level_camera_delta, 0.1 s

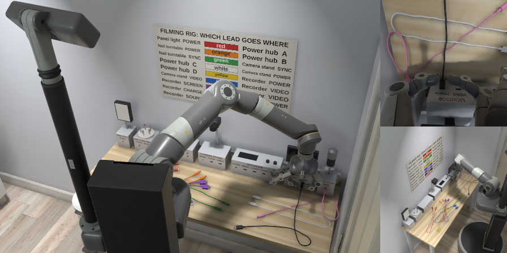R 401 1246 1233, 1 100 1, -93 1 37, 16, tips 0 -21 158, 30 125 157, 0 18 160, -30 124 157. Base. Camera 1312, -3 59 81, 100 6 0

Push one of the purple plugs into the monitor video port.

R494486478501521500499t500500500i500499501m500501500r500501499
